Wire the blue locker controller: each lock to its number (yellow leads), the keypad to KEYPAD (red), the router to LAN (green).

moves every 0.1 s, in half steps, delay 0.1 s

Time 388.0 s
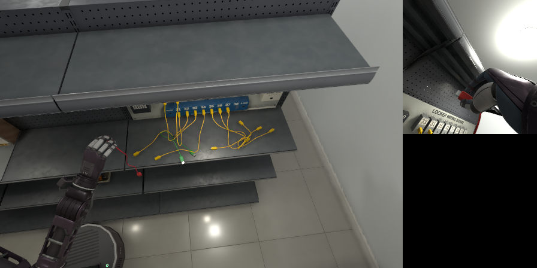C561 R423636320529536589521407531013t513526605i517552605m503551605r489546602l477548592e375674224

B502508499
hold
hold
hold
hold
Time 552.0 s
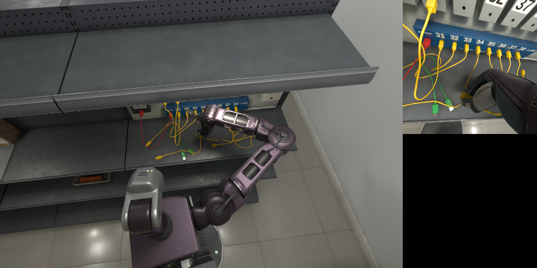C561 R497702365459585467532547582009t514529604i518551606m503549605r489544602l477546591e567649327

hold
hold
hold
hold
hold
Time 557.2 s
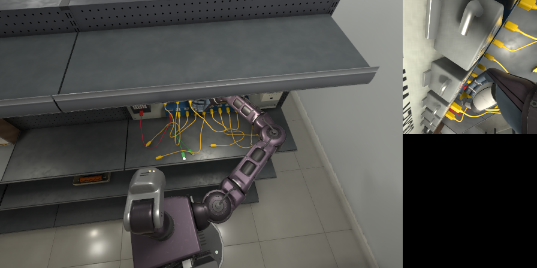C561 R487685402402506517507599511008t514529604i518550606m503549606r490544602l477545591e562656333

R497500504t503530485i499482492m500489495r500497499
R495500507t504535480i498479490m500488494
R495498512t504536480r501496498
R495496512i495480491
R495496512
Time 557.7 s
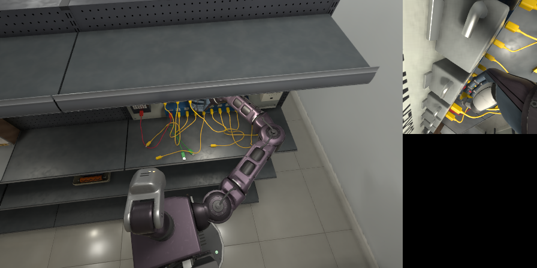C561 R487686403401506516508599511008t513529604i519550605m502548605r490544602l477544591e561656334

hold
Rt505537479i497478490m503487495r500497499l500499500
R494498510
hold
hold
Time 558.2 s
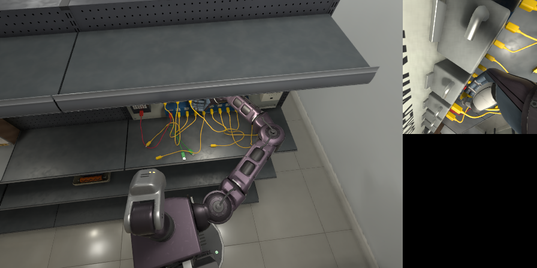C561 R487685403401506516508599511008t513529604i517550606m505549606r490544602l477543591e561656334

R493498513
R492498515
R490498516
R489498514
hold
hold
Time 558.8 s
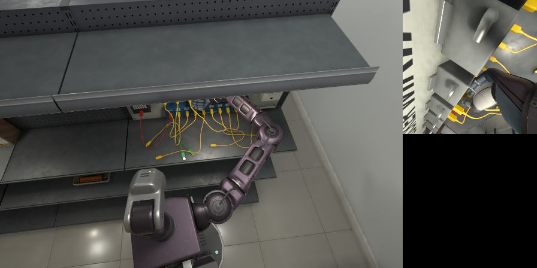C561 R487685404402506516508599511008t513530604i517550606m505549607r489544602l477543591e560656335

R491496514
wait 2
R493496508
R496496505t505535481m499486493r501495498
R496496500t503527487i499484493m498490494r500500499l499504501
R496498497t501507497i500497498m498501498r500504499l499511501
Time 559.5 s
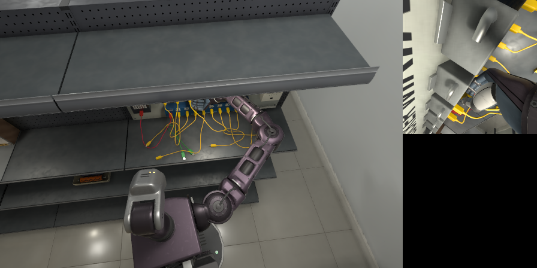C561 R487685404402506516508599510008t513530604i517550606m506549607r489544602l477543591e560656335

Rt499493500i501506499m498509499r500515501l499513500
Rt500490500i501508499m500509499r499513501l501513500
R498498496t500490501i501507500r500510500l501507500
Rt500494500i501506500r500503499l501505500
Rt500499500
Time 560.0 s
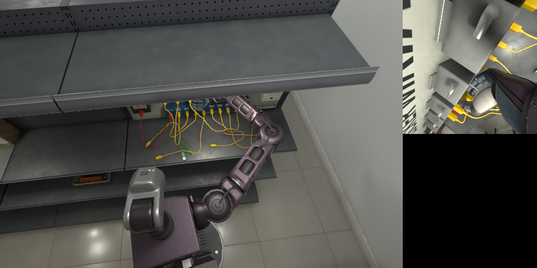C561 R487685404402506517507599511024t513521604i517557605m503558605r489558603l477558592e561656334

R500498496m500499500
R507498492m500499500
R519498488i500500501
R532496479i499498500e526496473
R539496471502500499500t500499500i499499500m500502500r500501500l500501500
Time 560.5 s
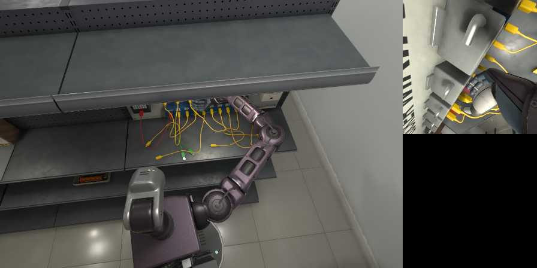C561 R489685403402506517508599511026t513520604i518561605m503558605r489559602l477561592e562657333

R541498463506498499500
R542502460511492499500
R554506456526484498500
R564510453539478498500
R572510451549476499500
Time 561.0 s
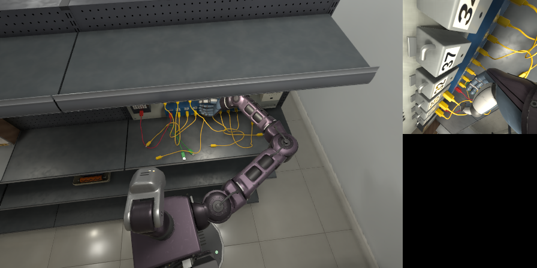C561 R500685395401505512507598520028t513520604i517560605m503560605r489560602l477561592e571658323

R573512453551478498500
R576514456554480499500
R580516458555484496500
R585516460555488496500
R588516461552494496500
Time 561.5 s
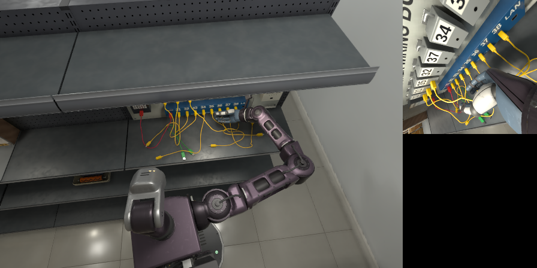C561 R520689383400504497501579561028t513519604i517560605m503560605r489560602l477561592e582662305

R593518463549500495500
R595520466543508491500
R599522469532518488500
R599520473523526484500e506530425
R596520477510534479500e504530426
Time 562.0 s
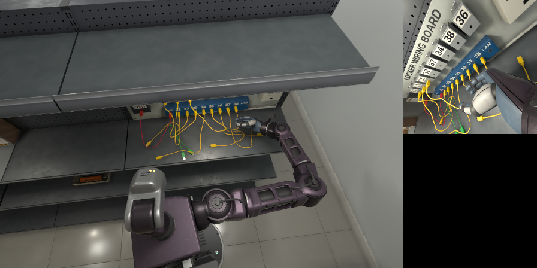C561 R547695374401512506511548587028t513519604i517560605m503560605r489560602l477561592e587665283

R590520482500542473500e502512434
R581520487489544470500e502474452
R572516492483544468500
R563514496478544466500
R556510500475542466500
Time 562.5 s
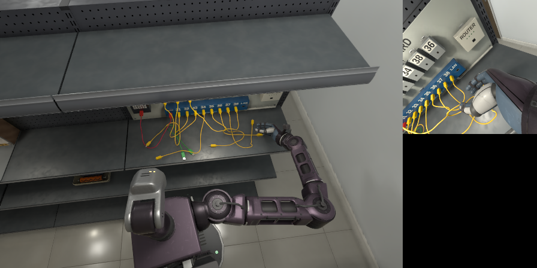C561 R568700372413534536548544576028t513519604i517560605m503560605r489560602l477561592e587662272

R551508503473542465500
R546510506472540463500e482402543
R539512509470536464500
R540510511469536462500
R540510513469536462500
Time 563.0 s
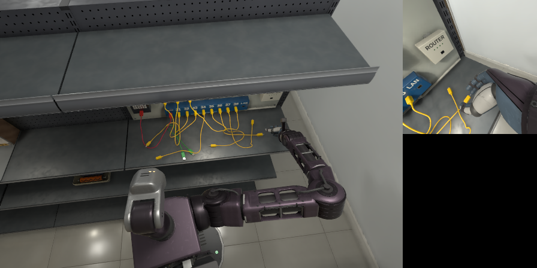C561 R582703373444567549582537543028t513519604i517560605m503560605r489560602l477561592e584640279

R540508513468536460500
R537508515466534461500
R533508516466534461500
R526508516471528466500e499558564
R521508514474522471500e496556556
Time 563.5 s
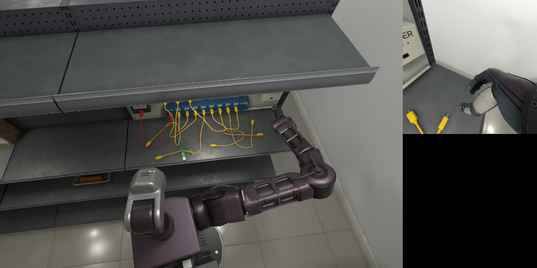C561 R594707376488593535599511506028t513519604i517560605m503560605r489560602l477561592e583647296

R515508508484514481500e495540539
R511506503e498522517
Re500508504
R499498498500500500500
hold
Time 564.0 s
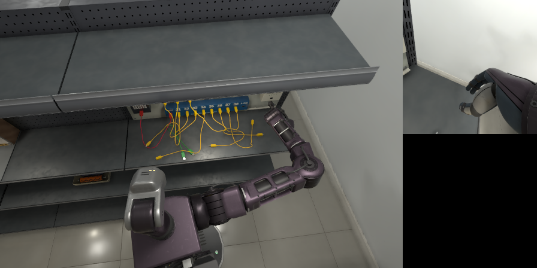C561 R598708378501596526600500497028t513519604i517560605m503560605r489560602l477561592e583652301

hold
hold
hold
B500501500
B502509500
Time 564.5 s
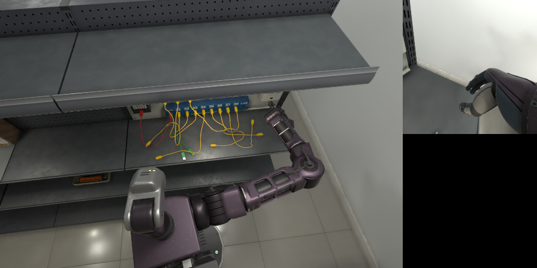C561 R598708378501597526600500497028t513519604i517560605m503560605r489560602l477561592e583652301

B505524500
B507539500
B508548500
B509548500
B508540500
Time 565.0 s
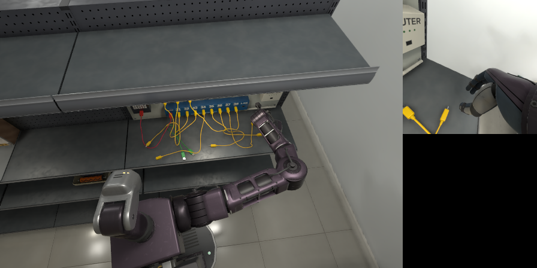C561 R577707376501596526600499497028t513519604i517560605m503560605r489560602l477561592e563652299

B504524500
hold
R513506500
hold
hold
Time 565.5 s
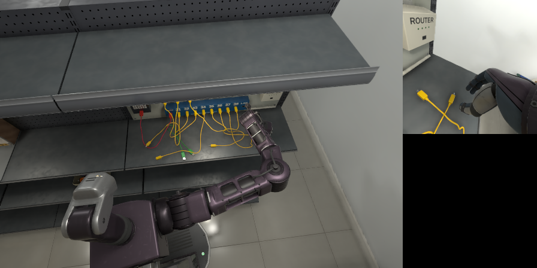C561 R573709375501597526600500497028t513519604i517560605m503560605r489560602l477561592e557652298

hold
hold
hold
hold
R503502505503498510500
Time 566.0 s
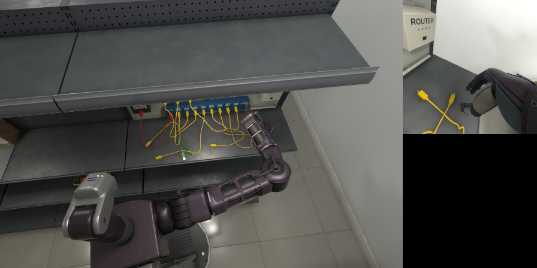C561 R572708375501597526600500497028t513519604i517560605m503560605r489560602l477561592e557652298

R502502512507496519500e499488498
R502504521511496530500e499492498
R501510533515494537500
R499520550515494537500
R497530560510494524500
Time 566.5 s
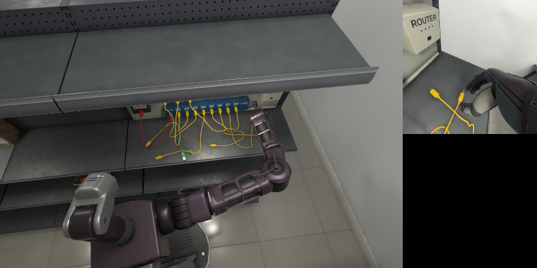C561 R573710383476591534597525502028t513519604i517560605m503560605r489560602l477561592e557656299

R490538559499500498500e474622554
R483538554491504473500e459604569
R477528546487506462500e457558565
R479522533487506462500e464518557
R488514520491504471500e477494539
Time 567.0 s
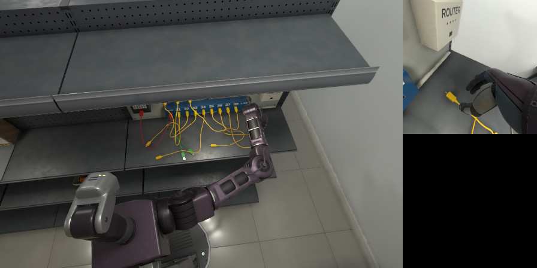C561 R570719394488595529599512500028t513519604i517560605m503560605r489560602l477561592e551675311

R495510512496502479500e486488525
R498508505499502489500
hold
R497502499
R497502499
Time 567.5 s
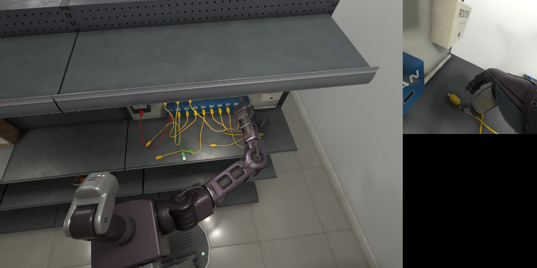C561 R570721397501596527600500498028t513519604i517560605m503560605r489560602l477561592e547674317

hold
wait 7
R498498496
hold
hold
hold
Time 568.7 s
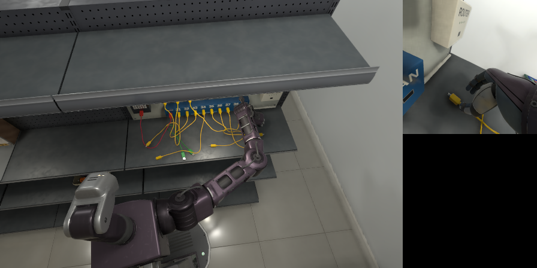C561 R570721397501596527600500497028t513519604i517560605m503560605r489560602l477561592e547674317

R500508504
R501520511
R501528515497500499500
R501528515
R500524513
R498522510
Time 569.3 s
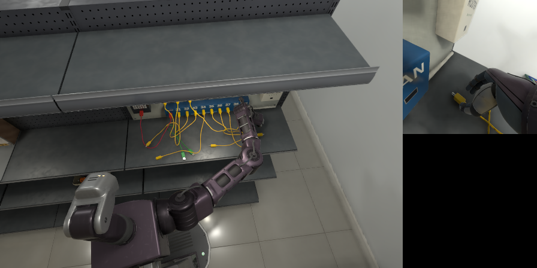C561 R571726400501597525600500498028t513519604i517560605m503560605r489560602l477561592e544677321

R498520505
R499516503
R498510501
R497504499
hold
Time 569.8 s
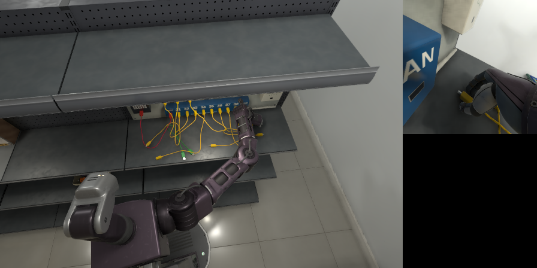C561 R571732402501597525600500498028t513519604i517560605m503560605r489560602l477561592e541679323

hold
Rt500504500i500496500m500495500r500496500l500496500
hold
Rt500504500i500496500m500495500r500496500l500496500
Rt500504500i500496500m500495500r500496500l500495500
Ri500496500m500495500r500496500l500495500
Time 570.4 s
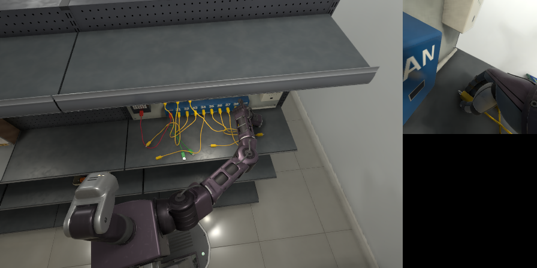C561 R571732402501597526600500498019t513523604i517556605m503555605r489556602l477557592e541679323

Rt500503500i500496500m500495500r500496500l500495500
Rt500503500i500496500m500495500r500496500l500495500
Rt500504500i500496500m500495500r500496500l500494500
Rt499500500i501500500m500499500r500495500
Rt500507498i500497499m500499499r500495500
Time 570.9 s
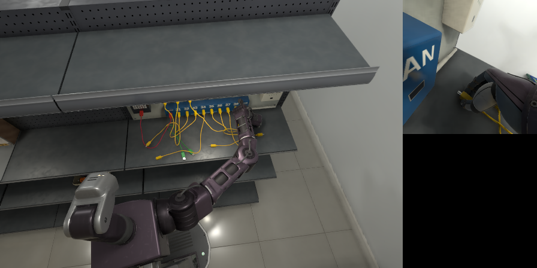C561 R571732402501597526600500498011t513526605i517551606m503549606r489549602l477549592e541679323

Rt501514495i500494498m500498498
Rt502518493i499491497m500496497
Rt502516494m500495497
Ri499490497m501493498r500499500l499499500
hold
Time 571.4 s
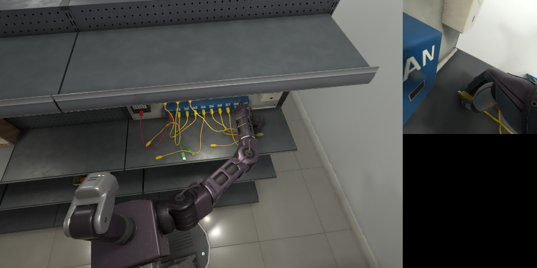C561 R571732402501597526600500498009t513529603i517551605m503550605r489545602l477547592e541679323

Ri500489496
Rm500493497
hold
hold
hold
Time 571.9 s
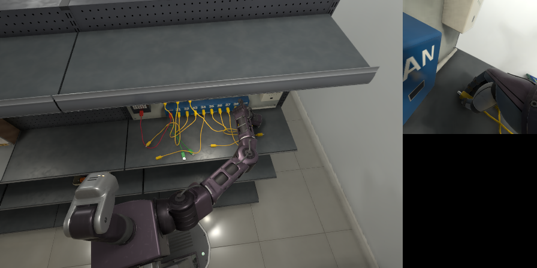C561 R571732402501597526600500498009t513528604i518551605m504549606r489545602l476546592e541679323

R497494499t501518494
R497488499t501518493
R499478498i499489496
R500470496m500493496
R499462489504494498500
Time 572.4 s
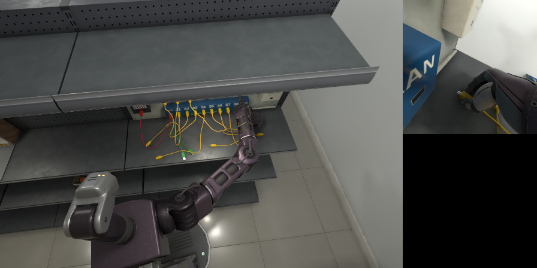C561 R571728402501597526600500497009t513529604i517551605m503549606r489544602l476546592e542678323

R498458483508486494500
R501458472515472485500
R500464466520458478500
R499470462521450476500
R496472462520450478500
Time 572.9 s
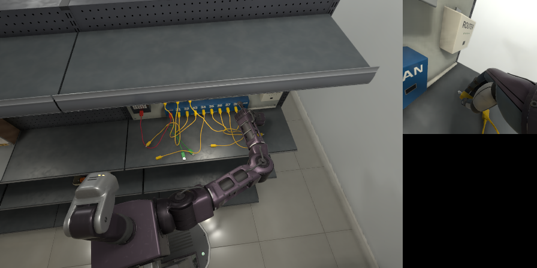C561 R572719396505592539596485523009t513529604i517551605m503549605r489544602l476546592e554669307

R496474462518448479500
R495474460516448478500
R489472454511446478500
R484470447503448485500
R477470442488464504500
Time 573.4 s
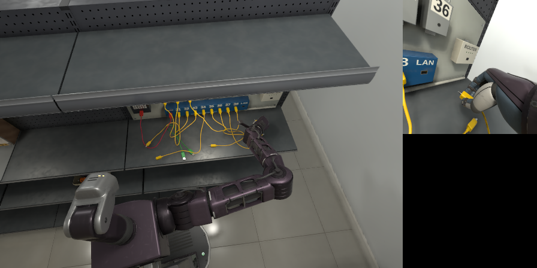C561 R570712386500586551572465560008t513529604i517551605m503549605r489544602l476546592e559651290

R470468443475484522500
R467472458468504534500e483424489
R466480475467518540500
R468488487468526542500
R469492492470530543500
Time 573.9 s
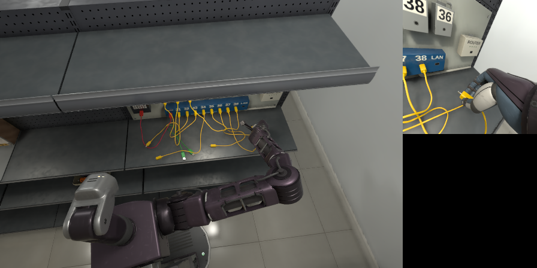C561 R562706375476593530579501561009t513529604i517551605m503549605r489544602l476546592e555633288

R468496494473532543500
R468496494473534543500
R466498495474534545500
R465500498476532544500t500517494
R462502501476532544500
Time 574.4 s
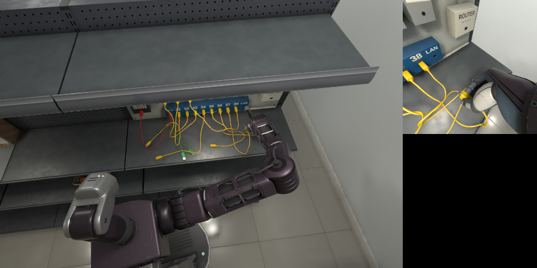C561 R555706374452586520585539535009t513529604i517551605m503549605r489544602l476546592e554633292

R459502503477532542500
R461502507481530537500
R465504507484526531500
R474504507490516521500
R484502504496508509500
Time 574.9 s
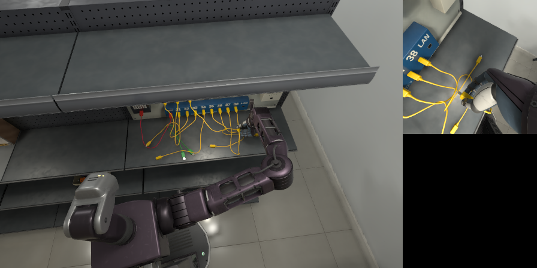C561 R545706376431569521572569505009t512528604i517551605m503549605r489544602l476546592e556644298

hold
R496498500
hold
hold
hold
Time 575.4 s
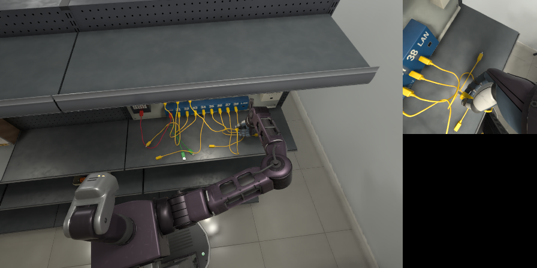C561 R544706376431569522571570504009t512528604i517551605m503549605r489544602l476546592e556644298

hold
hold
R496500500
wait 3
B500497500
B498490500
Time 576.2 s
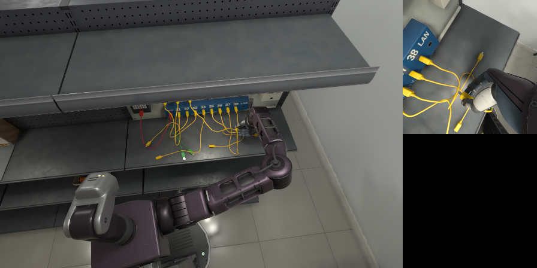C561 R544706376431569522571570504009t512528604i517551605m503549605r489544602l476546592e556644298

B496481500
B495471500
B494461500
B492454500
B491450500
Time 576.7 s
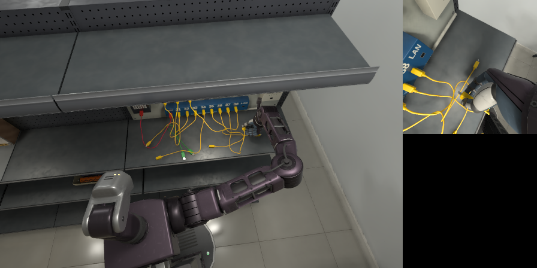C561 R558706378431569522571570504009t512528604i517551605m503549605r489544602l476546592e573645300

B491448500
B492448500
B492450500
B492454501
B493461501
